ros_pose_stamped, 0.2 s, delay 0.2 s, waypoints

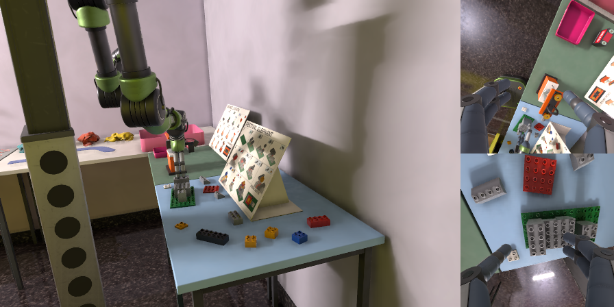R 324 171 92, -1 -4 -100, -37 -93 5, 82, tips 0 -50 145, 12 49 147, -12 48 146. L 325 613 363, 0 0 -100, 100 8 0, 84, tips 0 51 146, 12 -50 147, -12 -50 147. Base. Camera -111 -1032 492, 47 84 -26, 86 -50 -6
right_pose: {position: {x: 0.3239, y: 0.1706, z: 0.0916}, orientation: {x: 0.982, y: -0.186, z: -0.003, w: 0.023}}
right_gripper: {position: 0.0817}
right_thumb: {thumb_x: 0.0000, thumb_y: -0.0501, thumb_z: 0.1452}
right_index: {index_x: 0.0115, index_y: 0.0488, index_z: 0.1466}
right_middle: {middle_x: -0.0115, middle_y: 0.0485, middle_z: 0.1464}
left_pose: {position: {x: 0.3246, y: 0.6134, z: 0.3632}, orientation: {x: 0.679, y: 0.734, z: 0.001, w: 0.000}}
left_gripper: {position: 0.0838}
left_thumb: {thumb_x: 0.0000, thumb_y: 0.0508, thumb_z: 0.1456}
left_index: {index_x: 0.0115, index_y: -0.0501, index_z: 0.1468}
left_middle: {middle_x: -0.0115, middle_y: -0.0500, middle_z: 0.1468}
base: {forward: 0.0000, left: 0.0000, turn_left: 0.000}

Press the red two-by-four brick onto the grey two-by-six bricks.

right_pose: {position: {x: 0.3236, y: 0.1521, z: 0.1130}, orientation: {x: 0.998, y: 0.031, z: 0.045, w: -0.034}}
right_gripper: {position: 0.0834}
right_thumb: {thumb_x: 0.0000, thumb_y: -0.0507, thumb_z: 0.1451}
right_index: {index_x: 0.0115, index_y: 0.0493, index_z: 0.1464}
right_middle: {middle_x: -0.0115, middle_y: 0.0494, middle_z: 0.1462}
left_pose: {position: {x: 0.3243, y: 0.6128, z: 0.3635}, orientation: {x: 0.679, y: 0.734, z: 0.001, w: 0.000}}
left_gripper: {position: 0.0844}
left_thumb: {thumb_x: 0.0000, thumb_y: 0.0508, thumb_z: 0.1453}
left_index: {index_x: 0.0115, index_y: -0.0498, index_z: 0.1467}
left_middle: {middle_x: -0.0115, middle_y: -0.0498, middle_z: 0.1467}
base: {forward: 0.0000, left: 0.0000, turn_left: 0.001}
